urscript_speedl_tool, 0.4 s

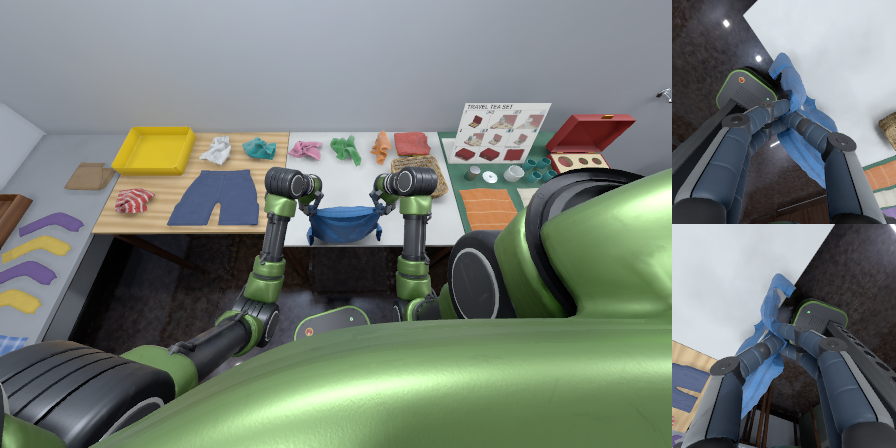R 152 686 392, 0 100 -1, 64 0 -76, 0, tips 0 -9 145, 12 2 146, -12 2 146. L -80 686 390, 0 100 0, 64 0 77, 0, tips 0 9 145, 12 -1 146, -12 -2 146. Base. Camera 1790, 0 90 44, 100 0 0

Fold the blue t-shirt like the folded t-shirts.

speedl(in_tool([0.047, -0.058, 0.057, 0.00, 0.00, 0.00]), a=5) # right
rq_move(255) # right
set_thumb([0.000, 0.000, 0.000]) # right
set_index([0.000, 0.000, 0.000]) # right
set_middle([0.000, 0.000, 0.000]) # right
speedl(in_tool([0.047, 0.056, 0.058, 0.00, 0.00, 0.00]), a=5) # left
rq_move(255) # left
set_thumb([0.000, 0.000, 0.000]) # left
set_index([0.000, 0.000, 0.000]) # left
set_middle([0.000, 0.000, 0.000]) # left
set_base([0.000, 0.000, 0.000])
